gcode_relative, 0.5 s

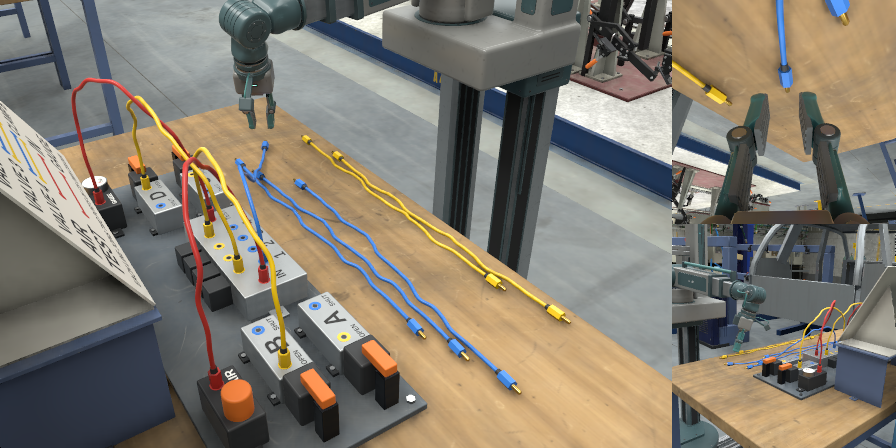R 544 9 80, -17 -26 -95, 83 -56 0, 25. Camera 1053 1130 633, -43 -71 -55, -85 53 -3

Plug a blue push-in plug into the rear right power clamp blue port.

G91 G1 X-3.3 Y-6.9 Z-18.0 A-12.0 B7.9 C0.8 S21.6
